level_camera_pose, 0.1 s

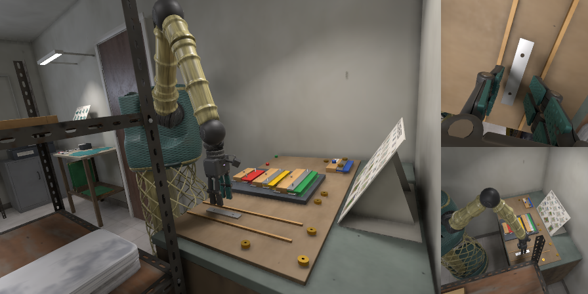R -37 327 757, 0 100 0, -59 0 -81, 43. Camera 404, -2 19 98, 99 12 0
R491582439500600500441500419043

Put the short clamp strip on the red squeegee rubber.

R491583439500600500441500419033
